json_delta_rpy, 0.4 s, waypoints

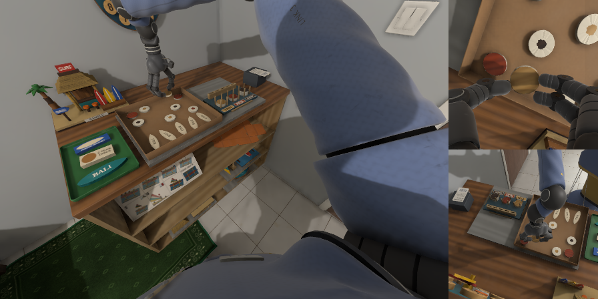R 917 104 79, 1 1 -100, -81 58 0, 38, tips 0 -31 159, 15 33 161, -15 27 158. Base. Camera 135 -19 456, 65 -15 -74, -23 -97 0

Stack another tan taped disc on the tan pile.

{"arm": {"position": {"x": -30.8, "y": -79.9, "z": 28.6}, "rotation": {"roll": -0.3, "pitch": -0.2, "yaw": 11.7}, "grip": 0.15, "thumb": {"thumb_x": 0.0, "thumb_y": 5.3, "thumb_z": -2.1}, "index": {"index_x": 0.0, "index_y": -7.5, "index_z": -2.5}, "middle": {"middle_x": 0.0, "middle_y": -0.9, "middle_z": 0.1}}, "base": {"forward": -0.1, "left": 0.1, "turn_left": 0.0}}
